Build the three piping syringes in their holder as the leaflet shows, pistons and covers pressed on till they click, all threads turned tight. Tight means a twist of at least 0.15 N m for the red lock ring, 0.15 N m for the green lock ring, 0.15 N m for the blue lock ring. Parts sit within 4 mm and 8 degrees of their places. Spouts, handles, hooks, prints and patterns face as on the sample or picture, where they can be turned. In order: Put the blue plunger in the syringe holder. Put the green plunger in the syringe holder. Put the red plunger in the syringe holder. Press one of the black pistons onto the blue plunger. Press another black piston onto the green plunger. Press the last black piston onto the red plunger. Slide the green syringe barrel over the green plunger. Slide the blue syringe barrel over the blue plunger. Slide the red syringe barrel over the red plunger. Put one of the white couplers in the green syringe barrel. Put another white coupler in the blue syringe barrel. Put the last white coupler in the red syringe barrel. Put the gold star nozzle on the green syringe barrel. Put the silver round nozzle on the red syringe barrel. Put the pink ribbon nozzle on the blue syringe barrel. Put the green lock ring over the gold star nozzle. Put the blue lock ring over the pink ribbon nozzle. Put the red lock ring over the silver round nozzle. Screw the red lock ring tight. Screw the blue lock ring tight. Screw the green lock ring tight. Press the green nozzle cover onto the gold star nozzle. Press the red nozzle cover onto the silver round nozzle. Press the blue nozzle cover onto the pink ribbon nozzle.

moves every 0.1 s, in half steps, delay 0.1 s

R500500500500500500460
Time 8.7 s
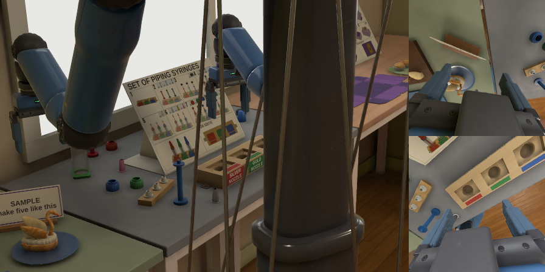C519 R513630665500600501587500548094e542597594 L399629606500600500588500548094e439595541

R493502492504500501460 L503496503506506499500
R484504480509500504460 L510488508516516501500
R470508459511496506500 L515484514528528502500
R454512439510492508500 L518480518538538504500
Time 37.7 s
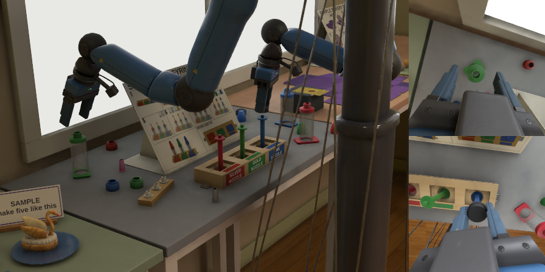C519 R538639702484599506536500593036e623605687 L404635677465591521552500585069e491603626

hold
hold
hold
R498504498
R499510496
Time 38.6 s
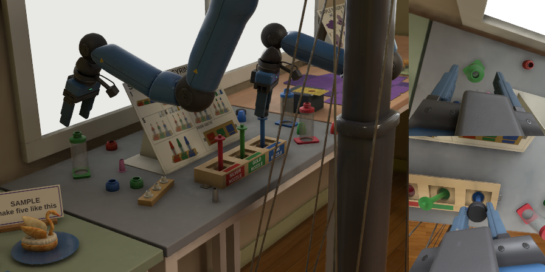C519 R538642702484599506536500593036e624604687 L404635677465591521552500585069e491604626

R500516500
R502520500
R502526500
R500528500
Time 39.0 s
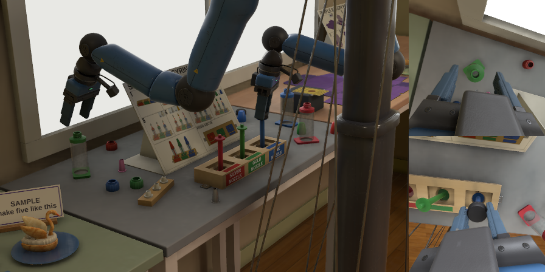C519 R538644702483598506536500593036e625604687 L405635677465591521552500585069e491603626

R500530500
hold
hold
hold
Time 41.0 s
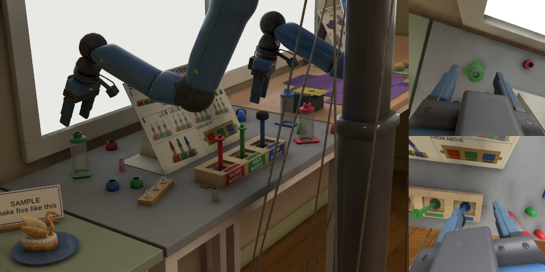C519 R537635720480598507536501593060e614607679 L404635677465591521552500585069e491604626

R488526620506500510500
R490530621506500510500
R490532621504500509500
R488532620504500509500
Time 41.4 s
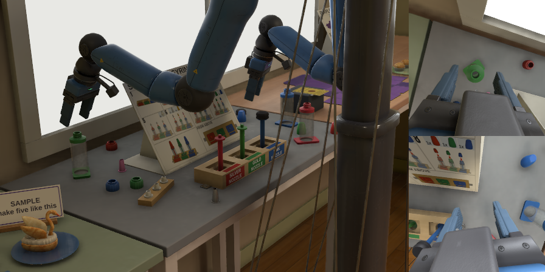C519 R534642750473596509536501593060e596611684 L404635677465591521552500585069e491604626

R488532620506502510500
R488532620506502510500
R488532618504500509500
R486532618504500509500
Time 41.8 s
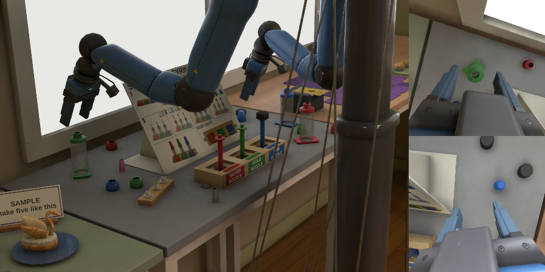C519 R532648773467594512536501593060e588611695 L404635677465591521552500585069e491604626

R486536618504500509500
R487542614505500507500
R489552606505502507500
R490560594505502507500
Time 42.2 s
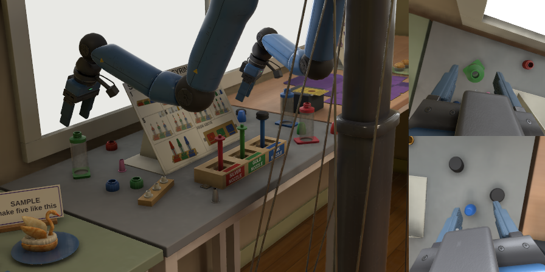C519 R529657799461591514536501593060e581608714 L404635677465591521552500585069e491604626

R492556564
R496544530
R498526508
hold
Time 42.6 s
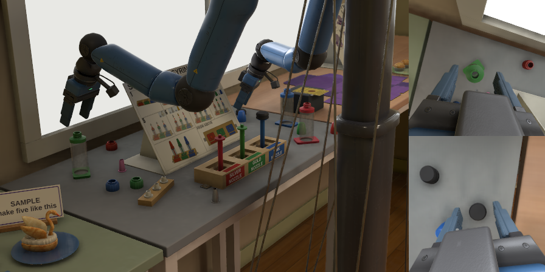C519 R528668811459590515536501593060e578604727 L404635677465591521552500585069e491604626

hold
hold
R500510498
R501520496
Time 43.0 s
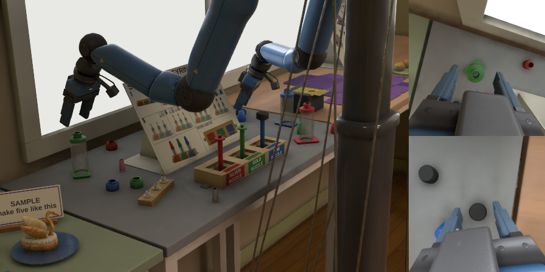C519 R528669810459590516536500593060e578604727 L404635677465591521552500585069e491604626

R501522496
R500518498500500500460
R500510498500500500460
R500502498500500500460
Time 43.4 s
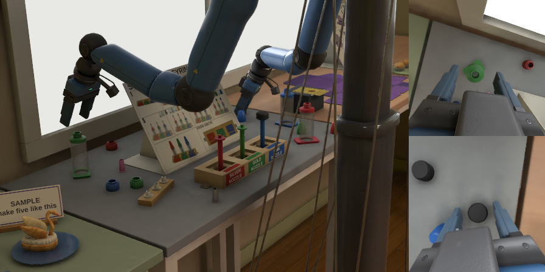C519 R528673810459590516536500593060e578603727 L404635677465591521552500585069e491604626

R500500500
R500500500500500500460
R500500500500500500463
R500496500
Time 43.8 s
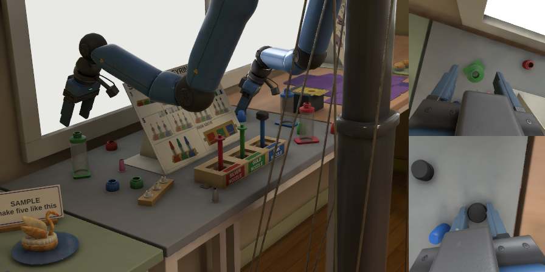C519 R528673810459590516536500593036e578603727 L404635677465591521552500585069e491604626

R500480498
R499460494500498500500
R498434473500492498500
R497416448500486498500
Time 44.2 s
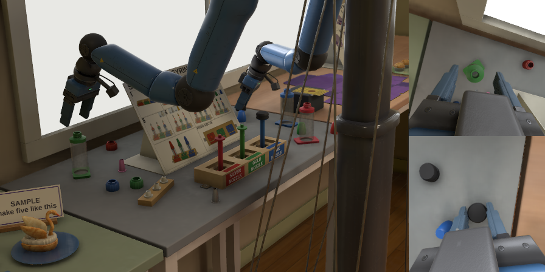C519 R528667809459590515535500594036e578604726 L404635677465591521552500585069e491604626

R496422417499480496500
R494436396499472496500
R493452384499468496500
R494466378499468496500
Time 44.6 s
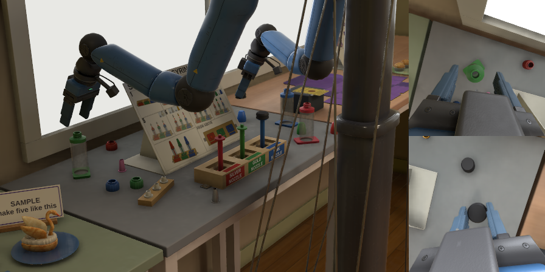C519 R527650786460591508516498599036e582609710 L404635677465591521552500585069e491604626

R495476376497468497500
R493482374497468497500
R493484374498468500500
R493484374498468500500
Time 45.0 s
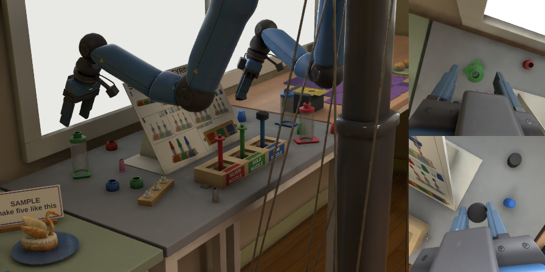C519 R525645759462592498492499600036e588611694 L404635677465591521552500585069e491604626

R493482372496468499500
R493482372496468501500
R493484374497468503500
R493484374497468503500
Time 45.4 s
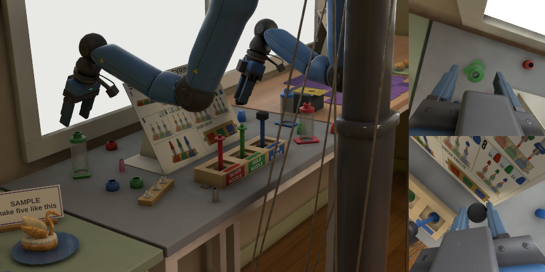C519 R524641731463592488469500595036e598610683 L404635677465591521552500585069e491603626

R493484374497468503500
R493484374497468503500
R493484372495468505500
R493486374495470505500
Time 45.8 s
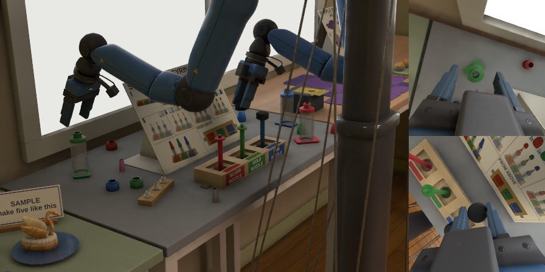C519 R523637703465591478447500585036e611608681 L404635677465591521552500585069e491603626

R493492382497478505500
R494498396497486503500
R496506427498492502500
R499512459
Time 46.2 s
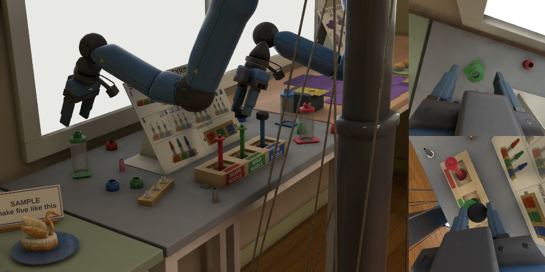C519 R522637682466590473438499578036e617607689 L404635677465591521552500585069e491604626

R500510482
hold
hold
hold
R500504498
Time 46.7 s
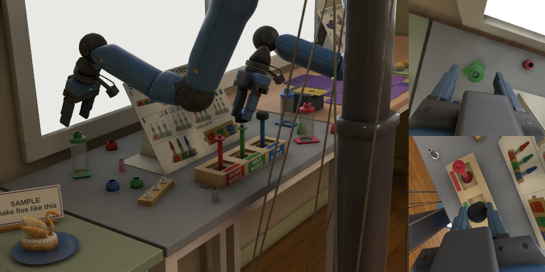C519 R522638680466590473437500578036e618607690 L404635677465591521552500585069e491604626

R500510498
R500516498
R500518500
R500516500
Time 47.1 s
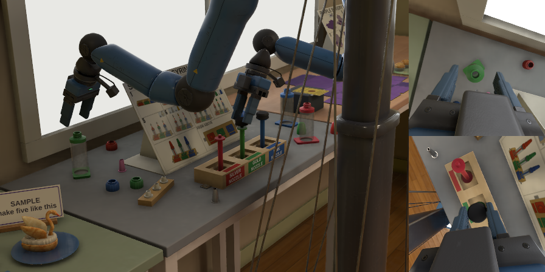C519 R522641679466590473437500578036e619606690 L404635677465591521552500585069e491604626

R500516500
R500518500
R500522500500500500500
R500528500
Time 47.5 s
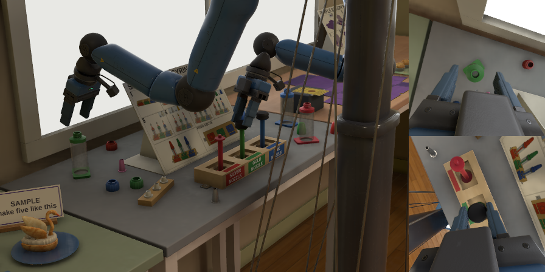C519 R521642679465590472437500578036e619606690 L405634677465591521552500585069e491603626

R500532500
hold
R500528500
hold
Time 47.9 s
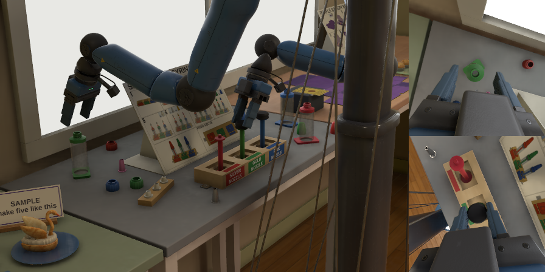C519 R522643679464589472438499578036e620606689 L405635677465591521552500585069e491603626

hold
R500514500
R500504500501500496519
R500502498
R500502498
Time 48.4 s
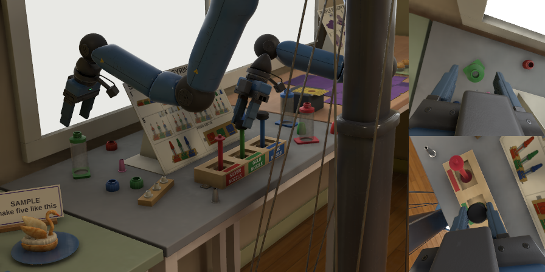C519 R521643679465589472438500578036e620606689 L404635677465591521552500585069e491604626

hold
hold
hold
R500496500 L500502500
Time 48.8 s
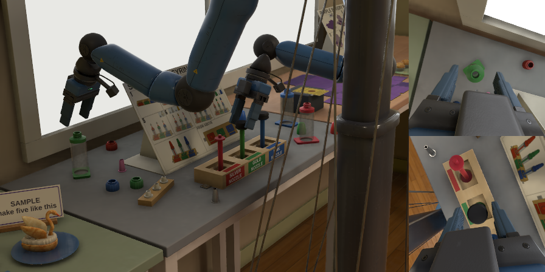C519 R522644679465590472437500578055e620606690 L404635677465591521552500585069e491604626

R500482502 L500514500
R499466504500500500505 L500524500
R504454517 L500526500
R512452539500504498500 L500524500
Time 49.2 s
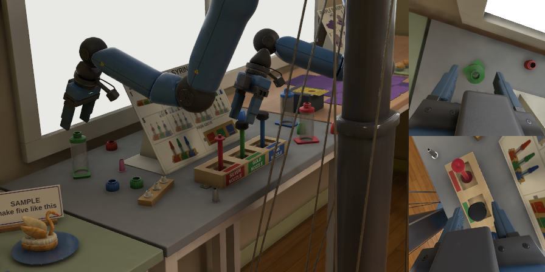C519 R522638680465590472437500578055e619606690 L404638677465591521552500585069e492604625

R521468572500510498500 L500514500
R529488599502514500500
R533502612502520500500
R534510616502524500500 L502500500
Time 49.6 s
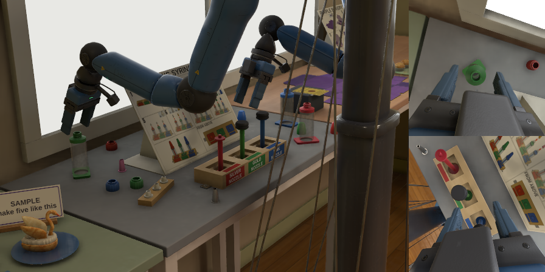C519 R528633701463590477446500584060e615606678 L404641677465591521552500585069e492604625

R531518618502524500500
R525522618504526501500
R517522618503526503500
R506524622502526502500
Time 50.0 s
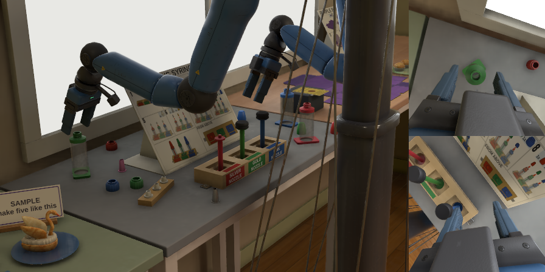C519 R533637726458589485463498593060e603608674 L404641677465591521552500585069e492604625

R494524621502526502500
R480524620502526502500
R466524617502524502500
R453522612501524504500
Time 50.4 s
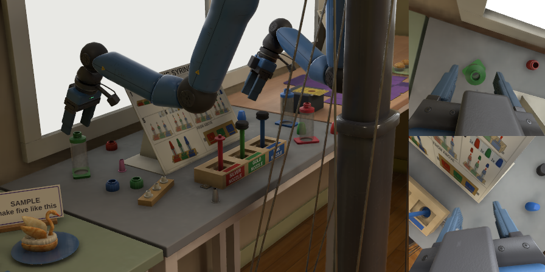C519 R531641749454589492479498598060e594611684 L405641677465591521552500585069e492604625

R440522606501526506500
R431522599501526506500
R426522596501524506500
R422526593499524506500
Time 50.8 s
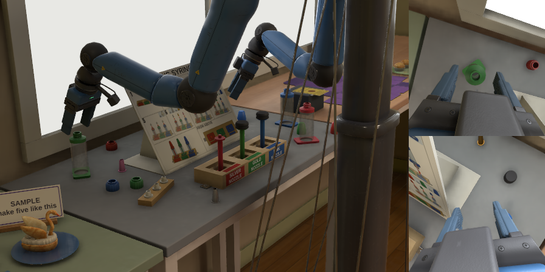C519 R517646772450586501497498600060e585611701 L404641677465591521552500585069e492604625

R423536588498526508500
R426546584500524508500
R437562572501518506500
R451572555499514504500
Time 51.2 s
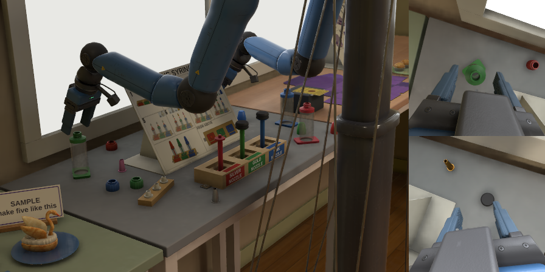C519 R500657793446583509516500599060e573605720 L404641677465591521552500585069e492604625

R471564530
R487546512
R496524501502502500500
R500506498
